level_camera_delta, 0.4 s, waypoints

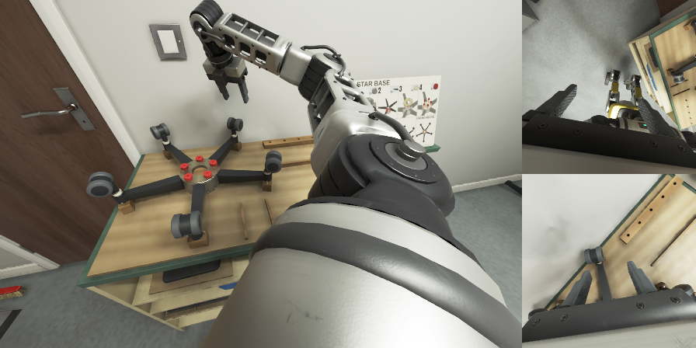R -84 195 600, 17 90 39, 91 1 -40, 64. L -338 -34 -159, 0 100 0, 50 0 87, 110. Base. Head -60 42. Camera 450, 0 67 74, 100 0 0

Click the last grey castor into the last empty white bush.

done
